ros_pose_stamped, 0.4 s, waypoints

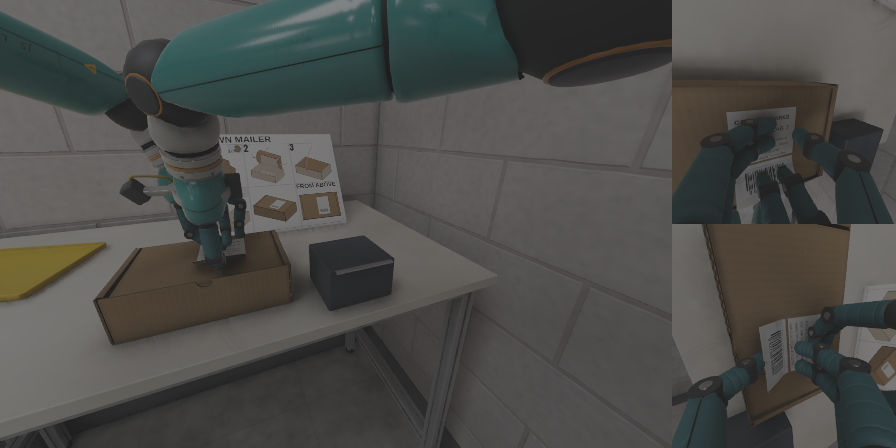R 560 175 101, 40 13 -91, 85 30 42, 28, tips 0 -26 145, 12 19 147, -12 19 147. L 623 184 96, 14 -38 -92, 30 -86 40, 17, tips 0 18 145, 12 -16 146, -12 -17 146. Base. Camera 201 -2 274, 94 -2 -35, -2 -100 0
right_pose: {position: {x: 0.5599, y: 0.1751, z: 0.1007}, orientation: {x: 0.564, y: 0.797, z: 0.175, w: 0.127}}
right_gripper: {position: 0.0279}
right_thumb: {thumb_x: 0.0000, thumb_y: -0.0255, thumb_z: 0.1454}
right_index: {index_x: 0.0115, index_y: 0.0194, index_z: 0.1466}
right_middle: {middle_x: -0.0115, middle_y: 0.0194, middle_z: 0.1467}
left_pose: {position: {x: 0.6229, y: 0.1843, z: 0.0961}, orientation: {x: 0.965, y: 0.166, z: 0.039, w: 0.201}}
left_gripper: {position: 0.0171}
left_thumb: {thumb_x: 0.0000, thumb_y: 0.0177, thumb_z: 0.1453}
left_index: {index_x: 0.0115, index_y: -0.0162, index_z: 0.1462}
left_middle: {middle_x: -0.0115, middle_y: -0.0168, middle_z: 0.1464}
base: {forward: 0.0000, left: 0.0000, turn_left: 0.000}

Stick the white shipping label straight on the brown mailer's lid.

right_pose: {position: {x: 0.5516, y: 0.1723, z: 0.1035}, orientation: {x: 0.564, y: 0.797, z: 0.175, w: 0.127}}
right_gripper: {position: 0.0287}
right_thumb: {thumb_x: 0.0000, thumb_y: -0.0250, thumb_z: 0.1454}
right_index: {index_x: 0.0115, index_y: 0.0197, index_z: 0.1465}
right_middle: {middle_x: -0.0115, middle_y: 0.0203, middle_z: 0.1469}
left_pose: {position: {x: 0.6219, y: 0.1853, z: 0.0901}, orientation: {x: 0.965, y: 0.166, z: 0.038, w: 0.201}}
left_gripper: {position: 0.0244}
left_thumb: {thumb_x: 0.0000, thumb_y: 0.0173, thumb_z: 0.1452}
left_index: {index_x: 0.0115, index_y: -0.0240, index_z: 0.1482}
left_middle: {middle_x: -0.0115, middle_y: -0.0245, middle_z: 0.1485}
